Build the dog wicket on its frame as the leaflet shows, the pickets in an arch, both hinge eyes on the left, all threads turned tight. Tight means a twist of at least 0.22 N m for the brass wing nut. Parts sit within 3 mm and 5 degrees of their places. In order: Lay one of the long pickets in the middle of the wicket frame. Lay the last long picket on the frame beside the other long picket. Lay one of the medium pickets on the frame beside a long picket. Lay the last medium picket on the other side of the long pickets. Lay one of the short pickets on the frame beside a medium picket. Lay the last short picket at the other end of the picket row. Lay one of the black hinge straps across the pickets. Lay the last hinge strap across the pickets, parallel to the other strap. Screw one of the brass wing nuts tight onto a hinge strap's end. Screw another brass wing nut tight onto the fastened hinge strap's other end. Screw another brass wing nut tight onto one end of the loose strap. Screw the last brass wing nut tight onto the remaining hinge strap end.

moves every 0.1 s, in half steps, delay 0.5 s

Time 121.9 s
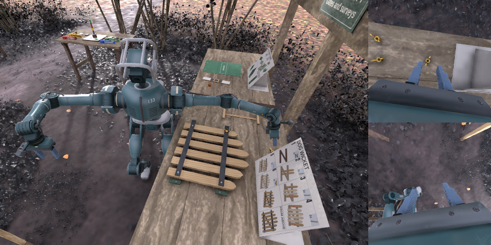C543 R329699391500600500400500500064e310658462 L647711432535593489466501406036e574673488

hold
hold
L501520503500498500500
L504540506
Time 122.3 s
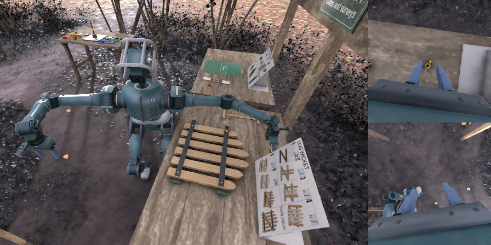C543 R329699391500600500400500500064e310658462 L650722431535593488466501406036e574673487

L502544505500498500500
L499534502
L500520500
hold
hold
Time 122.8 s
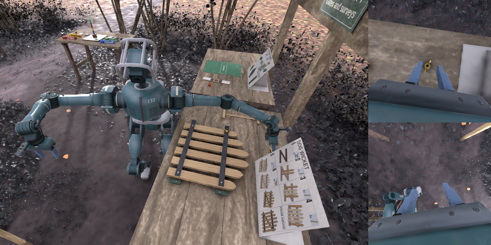C543 R329699391500600500400500500064e310658461 L650723431535593488466501406036e574673487

L500500500500500500464
hold
hold
hold
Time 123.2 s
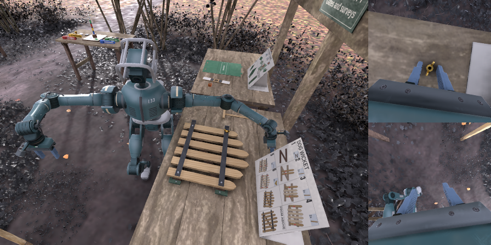C543 R329699391500600500400500500064e310658461 L650730432536593488467501405036e574674487

hold
hold
hold
hold
